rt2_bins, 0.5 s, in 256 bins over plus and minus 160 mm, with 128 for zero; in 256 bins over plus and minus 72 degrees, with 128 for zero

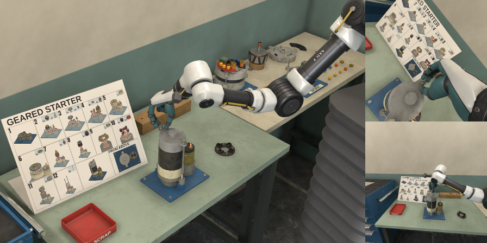R 550 -401 207, 0 0 -100, 57 -82 0, 16, tips 15 32 124, 24 62 125, 7 62 125, -10 40 64, -21 39 58. Base. Camera 1197 760 1107, -44 -71 -56, -86 50 5

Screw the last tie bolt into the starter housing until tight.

0 128 127 128 127 128 228 214 128 128 128 128 128 128 128 128 128 128 128 128 128 128 128 128 128 128
